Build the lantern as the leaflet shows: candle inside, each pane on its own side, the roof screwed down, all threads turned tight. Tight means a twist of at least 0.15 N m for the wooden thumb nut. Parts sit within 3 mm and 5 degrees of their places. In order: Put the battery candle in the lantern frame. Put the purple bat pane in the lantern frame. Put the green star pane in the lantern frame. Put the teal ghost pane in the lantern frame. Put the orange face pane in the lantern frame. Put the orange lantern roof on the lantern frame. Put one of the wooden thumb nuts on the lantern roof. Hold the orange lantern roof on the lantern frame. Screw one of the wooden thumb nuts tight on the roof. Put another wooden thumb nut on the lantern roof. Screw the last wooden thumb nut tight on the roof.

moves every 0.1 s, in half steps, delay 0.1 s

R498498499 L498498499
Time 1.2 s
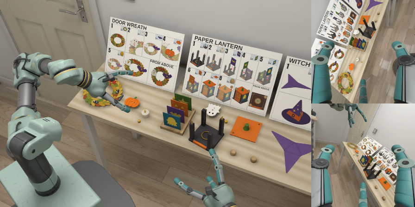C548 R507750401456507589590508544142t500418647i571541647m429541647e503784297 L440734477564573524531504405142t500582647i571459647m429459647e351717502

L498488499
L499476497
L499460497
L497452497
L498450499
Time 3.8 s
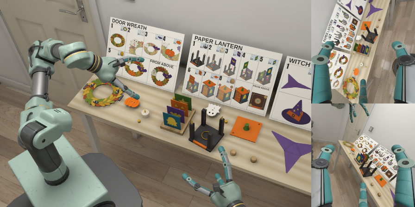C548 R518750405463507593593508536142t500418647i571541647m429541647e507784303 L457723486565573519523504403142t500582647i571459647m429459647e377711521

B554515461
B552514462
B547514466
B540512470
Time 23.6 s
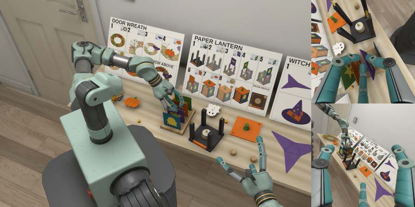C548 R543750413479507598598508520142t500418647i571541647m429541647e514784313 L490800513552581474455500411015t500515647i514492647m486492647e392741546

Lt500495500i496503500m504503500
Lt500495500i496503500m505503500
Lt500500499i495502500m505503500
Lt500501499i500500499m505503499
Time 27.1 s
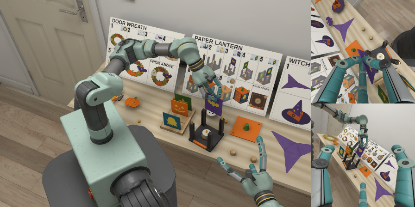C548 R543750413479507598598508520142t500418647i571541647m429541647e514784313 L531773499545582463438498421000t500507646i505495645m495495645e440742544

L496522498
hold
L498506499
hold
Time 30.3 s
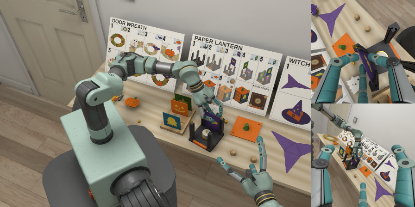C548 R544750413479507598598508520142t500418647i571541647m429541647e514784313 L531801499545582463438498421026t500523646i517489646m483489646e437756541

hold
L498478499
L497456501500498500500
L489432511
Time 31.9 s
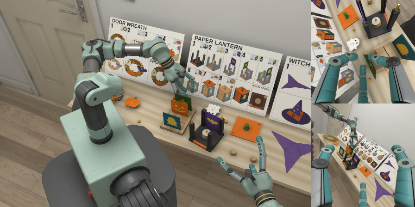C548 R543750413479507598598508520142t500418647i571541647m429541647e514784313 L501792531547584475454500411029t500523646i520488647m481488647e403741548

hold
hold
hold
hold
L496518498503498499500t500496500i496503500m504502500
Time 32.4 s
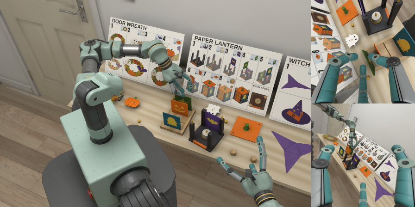C548 R543750413479507598598508520142t500418647i571541647m429541647e514784313 L500794532547585476455499411029t500523646i520488647m481488647e401741548

L496536500m504503500
L496550500t500495500i495503500m504503500
L496548498t500495500i495503500m504503500
L498534499t500496500i495503500m505503500
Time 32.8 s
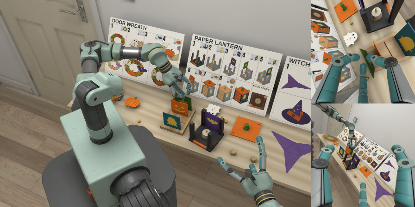C548 R543750413479507598598508520142t500418647i571541647m429541647e514784313 L499799533548585477456500410020t500518646i515491647m485491647e401743547

Lt500495500i495503500m505503500
Lt500495500i495503499m505503499
Lt500495500i495503499m505503499
Lt500495500i495503500m505503500
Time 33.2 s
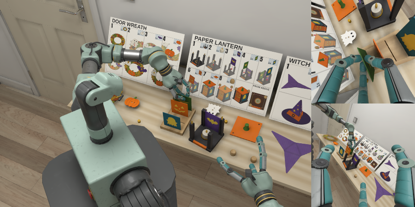C548 R543750413479507598598508520142t500418647i571541647m429541647e514784313 L499803533548585477456500410007t500512647i509495647m490494647e401744547

Lt500501500
Lt500501500i501500500m505503500
Lt500492496i492505495m508505495
Lt500480489i478513483m521512483
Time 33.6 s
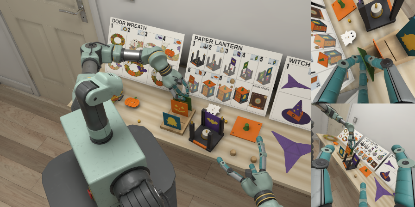C548 R543750413479507598598508520142t500418647i571541647m429541647e514784313 L499803533548585477456500410002t500511647i508496647m494496647e401744547

Lt500471481i467519470m531518469
L499494497t500471480i466519467m532519467
L499474497500498500500
L499452497500496500500
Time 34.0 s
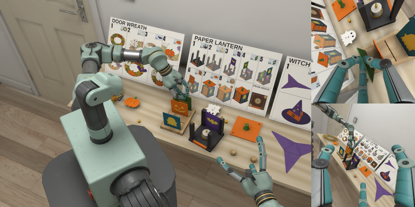C548 R543750413479507598598508520142t500418647i571541647m429541647e514784313 L499802532548585477456500410000t500508646i505496646m496496646e401744547

L503432497501484503500
L508422497501470507500
L513418495501458509500
L516418494501454509500
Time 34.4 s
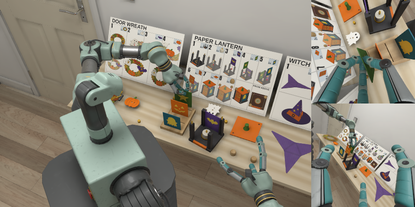C548 R543750413479507598598508520142t500418647i571541647m429541647e514784313 L500791532548586483467500405000t500508646i505496646m496496646e402741548

L516418494500452511500
L516420494502450512500
L517424490502450510500
L521430485502450510500
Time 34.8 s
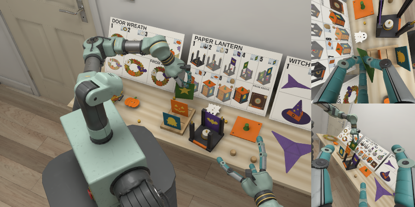C548 R543750413479507598598508520142t500418647i571541647m429541647e514784313 L503779532545589496493499400000t500508646i505496646m496496646e408738549

L526440474501450507500
L533450464502450505500
L537462453503450503500
L539470443504450502500
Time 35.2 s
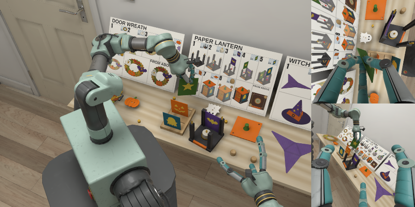C548 R543750413479507598598508520142t500418647i571541647m429541647e514784313 L507772529542590507517500401000t500508646i505496646m496496646e417736549

L535478437505448498500
L531484431506448496500
L523490425505448493500
L517494423506450492500e603470472
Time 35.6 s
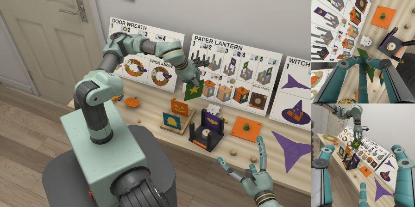C548 R544750413479507598598508520142t500418647i571541647m429541647e514784313 L513769518538590522547502412000t500508646i505496646m496496646e437733547

L509496421506452492500e601458466
L504496424506452490500e597452465
L497496429506456492500e590452462
L493498439506462492500e579456461
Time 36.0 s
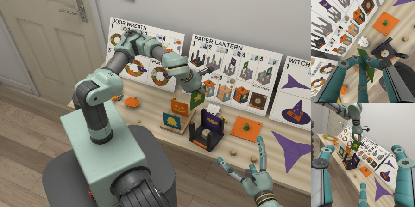C548 R544750413479507598598508520142t500418647i571541647m429541647e514784313 L515768508536587533566502425000t500508646i505496646m496496646e448728543

L491498453505470493500e561460467
L491498466502478494500e544466473
L493498480502486496500e526480485
hold
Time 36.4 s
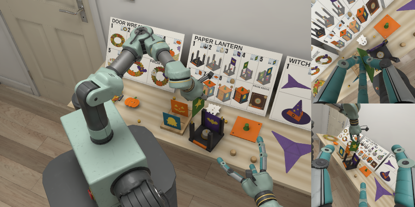C548 R544750413479507598598508520142t500418647i571541647m429541647e514784313 L514768500533585541577501437000t500508646i505496646m496496646e459721537

hold
L496498498
hold
hold
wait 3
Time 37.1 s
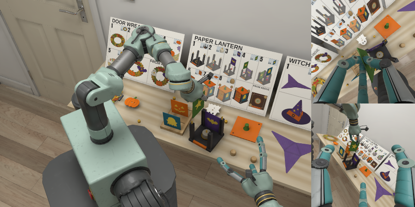C548 R544750413479507598598508520142t500418647i571541647m429541647e514784313 L514768499532585542579501438000t500508646i505496646m496496646e461719536

L497498503
hold
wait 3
L494514500499498497500
L492530499498496495500e497510501
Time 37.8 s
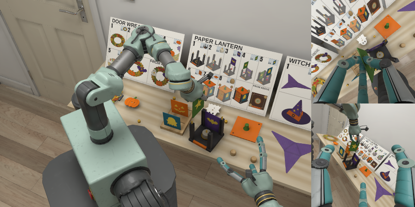C548 R544750413479507598598508520142t500418647i571541647m429541647e514784313 L514768500532585542579501438000t500508646i505496646m496496646e461719536

L492538499e497512503
L494534498e499510502
L496526498e499506502
L496522498
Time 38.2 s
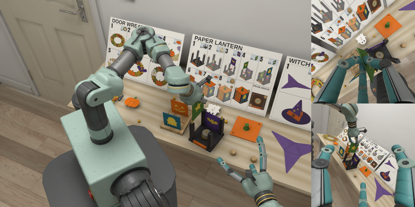C548 R544750413479507598598508520142t500418647i571541647m429541647e514784313 L513774499533584542580499440000t500508646i505496646m496496646e461721537

L498514499
hold
hold
hold
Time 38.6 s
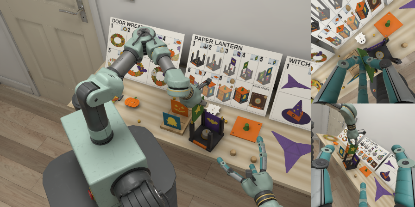C548 R544750413479507598598508520142t500418647i571541647m429541647e514784313 L513777499533584542580498440000t500508646i505496646m496496646e461722537

hold
L496516500e499504502
L497538501e502506501
L496564500e508512497
L497580501e511508494
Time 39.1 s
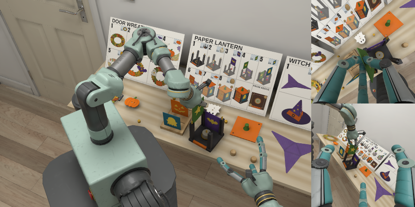C548 R544750413479507598598508520142t500418647i571541647m429541647e514784313 L513779499533585542580498440000t500508646i505496646m496496646e461722537

L497588501e518506488
L497586501e521502485
L496572500m531519468e521500485
L496558500e518500488
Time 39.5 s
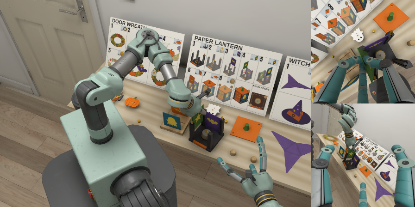C548 R544750413479507598598508520142t500418647i571541647m429541647e514784313 L513794499533584542580499439000t500508646i505496646m496496646e464723534

L496540500e512504492
L496530500e509504495
Le506500496
L497506501
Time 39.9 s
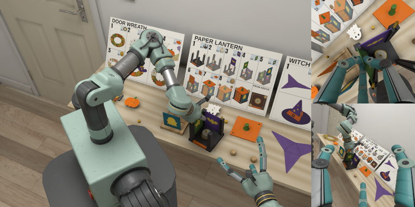C548 R544750413479507598598508520142t500418647i571541647m429541647e514784313 L513801499534584542580498439000t500508646i505496646m496496646e466723533

hold
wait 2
Lt500479486i474516477m525515478
Lt500492496i490506494m509506494
Lt500501500i501500500m499500500
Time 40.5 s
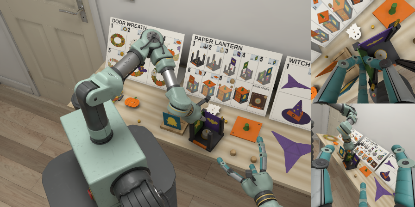C548 R544750413479507598598508520142t500418647i571541647m429541647e514784313 L513801499534584542580498439000t500509646i506496646m495496646e467722533

Lt500502500i502499500m499499500
Lt500503500i502499500m498499500
Lt500503499i503499499m497499499
Lt500513500i511494500m488494500
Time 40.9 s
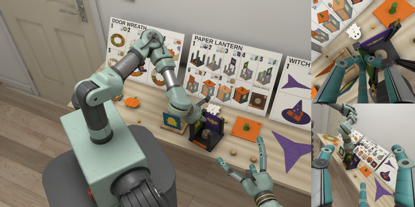C548 R544750413479507598598508520142t500418647i571541647m429541647e514784313 L513801499533585542580498440005t500512646i509495646m493494646e467722533

hold
Lt500507501m490495501
Li504498500
Li502499500
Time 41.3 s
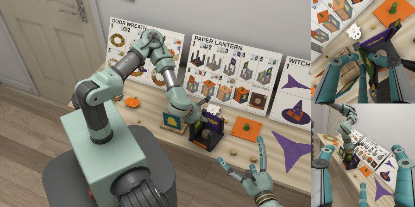C548 R544750413479507598598508520142t500418647i571541647m429541647e514784313 L513801499533585542580498439029t500523647i519489646m481488647e466722533

Lm499500500
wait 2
L497478501
L496458500
L493440501499506502500
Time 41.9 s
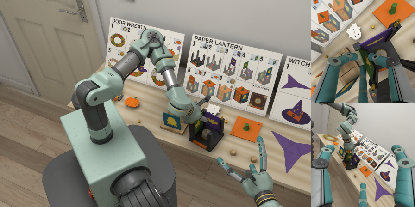C548 R544750413479507598598508520142t500418647i571541647m429541647e514784313 L513799499534584542580498439029t500523647i519489646m480489646e466721533

L486440503498514504500
L479454504496526505500
L471476507495536507500
L466490509494544508500
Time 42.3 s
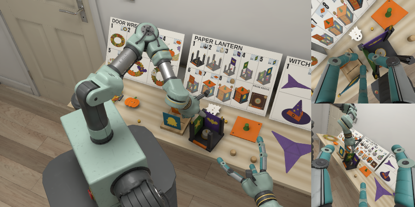C548 R544750413479507598598508520142t500418647i571541647m429541647e514784313 L511792500535586538574499433029t500523647i520489646m480489646e463716535

L463498511494548508500
L461498510494548508500
L462500508495548507500
L462500508496548505500
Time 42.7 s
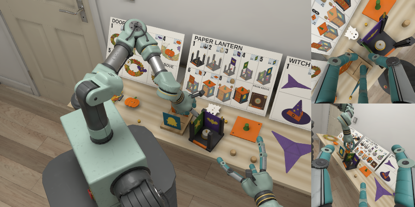C548 R544750413479507598598508520142t500418647i571541647m429541647e514784313 L505792501540589524552500415029t500523647i520489646m480489646e448715543

L464500509495550502500
L464500509496550500500
L464500509496550498500
L462500508497550497500
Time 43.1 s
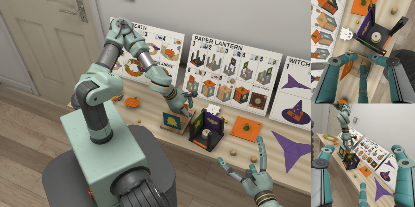C548 R544750413479507598598508520142t500418647i571541647m429541647e514784313 L501792502543589513531499405029t500523647i520489646m480489646e437716546

L462500508498550495500
L465500507498548495500
L465502507499548493500
L465500507499548491500e410522503
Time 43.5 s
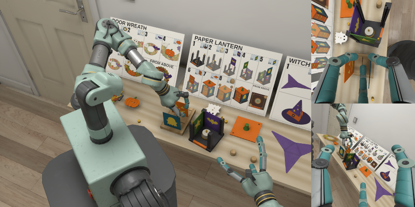C548 R543750413479507598598508520142t500418647i571541647m429541647e514784313 L495793503547588500504497400029t500523647i520489646m480489646e422718549

L464502509500548489500
L464500509499548487500
L464500509499546487500
L469500507499542487500e427520493
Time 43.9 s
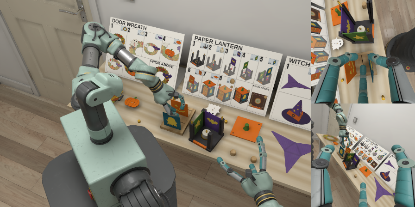C548 R543750413479507598598508520142t500418647i571541647m429541647e514784313 L489793504550585485475498403029t500523647i520489646m480489646e404721549

L474500506501536487500e438520492
L479500504500530489500
L483500504501522492500
hold
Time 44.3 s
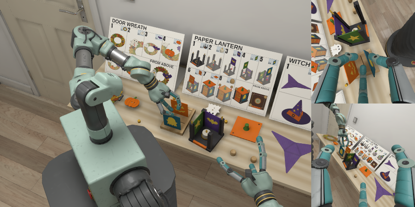C548 R543750413479507598598508520142t500418647i571541647m429541647e514784313 L486793505552582476458500409029t500523647i520489646m480489646e395724548

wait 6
L499498497
hold
hold
hold
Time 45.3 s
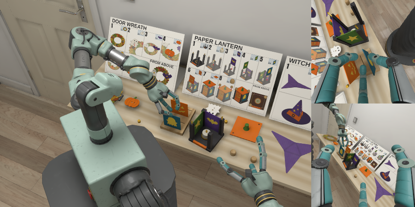C548 R543750413479507598598508520142t500418647i571541647m429541647e514784313 L485793505552582475456500410029t500523647i520489646m480489646e394724548

L500518496500502500500t500494500i496502500m504502500
L500536494
L500550494t500494500i496502500m504503500
L500548496t500494500i496503500m504503500
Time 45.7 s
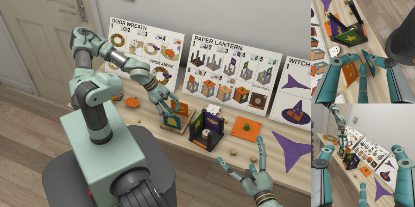C548 R543750413479507598598508520142t500418647i571541647m429541647e514784313 L485798504551582474455500411020t500517647i516490646m484490647e396725548

L499534497t500494500i496503500m504503500
L497518497t500494500i496503500m504502500
Lt500494500i496502500m505502500
Lt500494500i496502500m505502500
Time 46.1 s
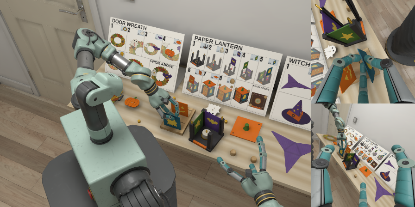C548 R543750413479507598598508520142t500418647i571541647m429541647e514784313 L485802504551582474455500411009t500510647i512493647m488493647e397727549

Lt500499500i495502500m505503500
Li500500499m505504499
Li501500499m506505499
Lt500492496i493505496m508506495
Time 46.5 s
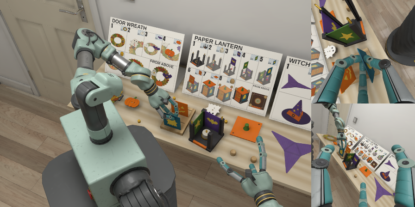C548 R543750413479507598598508520142t500418647i571541647m429541647e514784313 L485802504551582474455500410005t500510648i510493646m492494648e397727549

Lt500480489i479513486m520513484
Lt500471481i468519474m530519471
L498494499t500469477i468519470m532520467
L500474500499500502500t500470478m531520468
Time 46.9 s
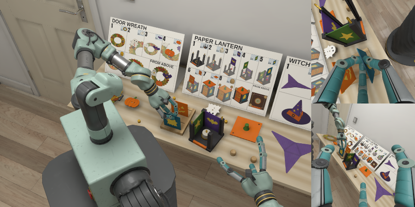C548 R543750413479507598598508520142t500418647i571541647m429541647e514784313 L485802504551582474455500411000t500507647i506495645m495495646e397727549

L503454499499496502500
L512444498500484506500
L519448497501470509500
L527454498502460512500
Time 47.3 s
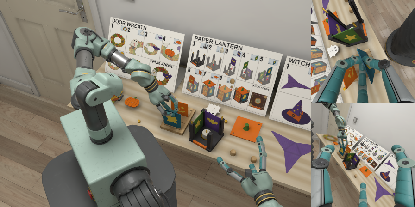C548 R543750413479507598598508520142t500418647i571541647m429541647e514784313 L487796504551583477461499408000t500507646i505495645m495495646e398725549

L530458500501454513500
L534458501502450512500
L535460499502450510500e581468503
L533460499503450508500
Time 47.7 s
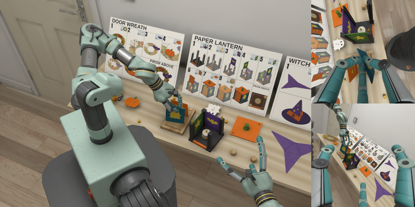C548 R544750413479507598598508520142t500418647i571541647m429541647e514784313 L491790504549586489483497402000t500507646i505495645m495495646e405722549

L533460499503450508500
L532462500504448506500
L533462499505448504500
L533462499504448502500
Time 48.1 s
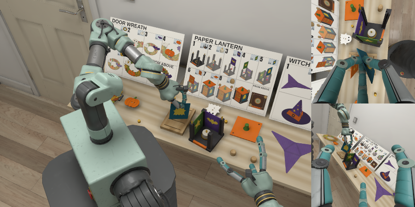C548 R543750413479507598598508520142t500418647i571541647m429541647e514784313 L497784505546589506514499401000t500507646i505495645m495495646e421716549

L533462499504450500500
L532462500505450498500
L532462500506450496500
L532462500507450494500
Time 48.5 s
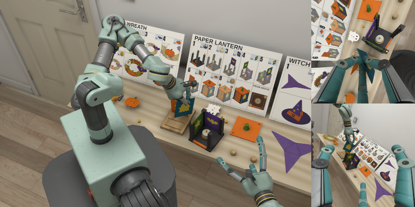C548 R544750413479507598598508520142t500418647i571541647m429541647e514784313 L502779506543588518537501407000t500507646i505495645m495495646e430712547

L532462500506450492500
L533462499506450490500
L530462500506452490500
L529466499506456490500
